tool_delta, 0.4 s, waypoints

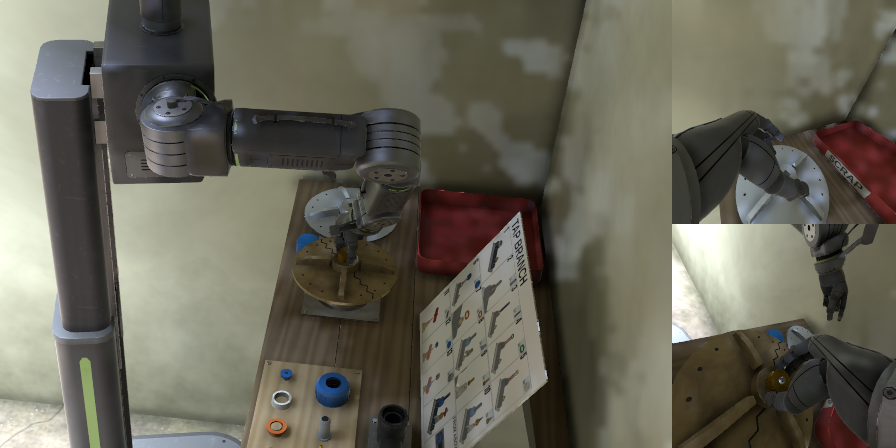R 90 1176 1510, 0 100 0, -33 0 94, 27, tips 14 18 104, 21 56 106, 5 57 105, -8 35 47, -18 35 43. L 67 1131 1747, 74 64 -20, -26 0 -97, 42, tips 13 -2 105, 13 -77 105, 5 -36 62, -8 -34 55, -18 -33 50. Base. Camera 1279, 3 59 81, 100 -6 0

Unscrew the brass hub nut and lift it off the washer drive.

R500500499500499621506t501497500i500503500m500502500r500500500l500500500 L500500499500500500501t500500500i500500500m500499499r500500500l500500500 B500500500
